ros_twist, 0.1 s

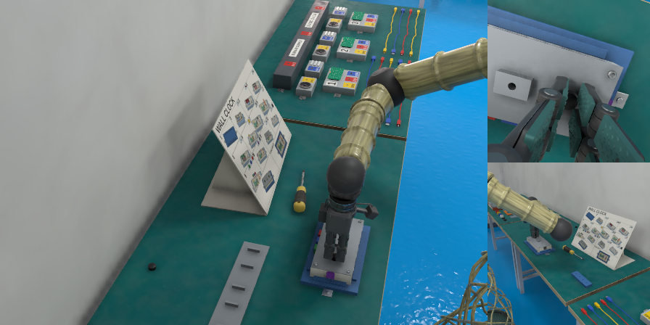R 525 61 71, 1 -1 -100, 5 100 -1, 13. Base. Camera 480 1161 1105, 20 -79 -58, -97 -25 0

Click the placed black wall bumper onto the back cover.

twist: {linear: {x: 0.000, y: 0.000, z: 0.076}, angular: {x: 0.00, y: 0.00, z: 0.00}}
gripper: {position: 0.036}
cmd_vel: {linear: {x: 0.000, y: 0.000}, angular: {z: 0.00}}
